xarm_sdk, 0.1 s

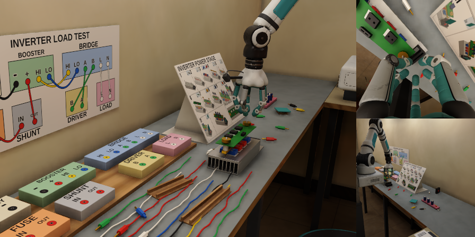R 425 336 135, 0 0 -100, -12 -99 0, 34, tips 0 -25 146, 23 -8 147, 15 20 147, -15 20 146, -23 -7 146. Base. Camera 37 1657 523, 43 -85 -30, -89 -46 5
arm.set_servo_cartesian([425.4, 335.8, 134.7, -179.9, -0.1, -7.0])
arm.set_gripper_position(182)
arm.move_thumb(0.0, -25.0, 146.3)
arm.move_index(23.4, -8.1, 146.5)
arm.move_middle(14.8, 20.1, 146.8)
arm.move_ring(-14.5, 20.2, 146.4)
arm.move_little(-23.4, -7.2, 146.2)
base.move(0.0, 0.0, 0.0)

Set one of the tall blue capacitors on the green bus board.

arm.set_servo_cartesian([433.0, 282.9, 134.7, -179.9, 0.0, -6.5])
arm.set_gripper_position(181)
arm.move_thumb(0.0, -24.5, 146.3)
arm.move_index(23.8, -8.1, 146.7)
arm.move_middle(14.6, 20.1, 146.8)
arm.move_ring(-14.2, 20.2, 146.6)
arm.move_little(-23.3, -7.3, 146.2)
base.move(-0.1, 0.2, 0.0)
